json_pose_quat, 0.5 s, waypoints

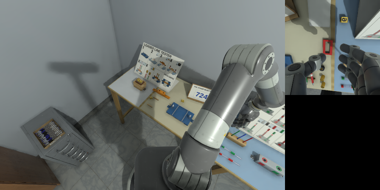R 364 -457 100, 7 9 -99, -68 -73 -11, 33, tips 0 -29 176, 30 27 178, 0 27 178, -30 27 178. Base. Camera 15 154 846, 61 -2 -79, -3 -100 0
{"arm": {"position": [0.364, -0.457, 0.100], "rotation": [0.053, -0.930, 0.364, -0.015], "gripper": 0.033, "thumb": [0.000, -0.029, 0.176], "index": [0.030, 0.027, 0.178], "middle": [0.000, 0.027, 0.178], "ring": [-0.030, 0.027, 0.178]}, "base": [0.000, 0.000, 0.000]}

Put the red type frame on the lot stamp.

{"arm": {"position": [0.357, -0.462, 0.057], "rotation": [0.048, -0.926, 0.375, -0.018]}}
